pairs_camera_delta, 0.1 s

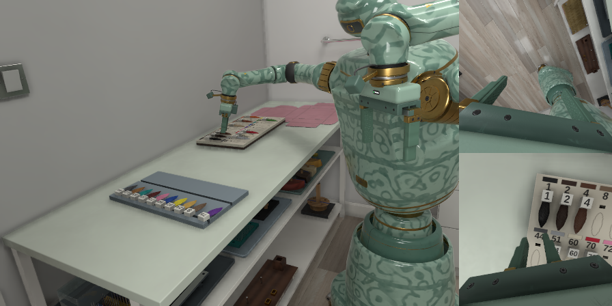R -24 -105 1532, -14 92 36, 14 -34 93, 29. L 304 -16 679, 13 93 34, -26 -30 92, 110. Base. Camera 490, -10 -94 -33

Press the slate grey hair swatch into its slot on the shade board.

R: position x=-37 y=+15 z=-23 rotation rx=-1.8 ry=-17.6 rz=-5.5 | L: position x=+0 y=+0 z=+0 | base forward=+0 left=+0 turn_left=+0.0
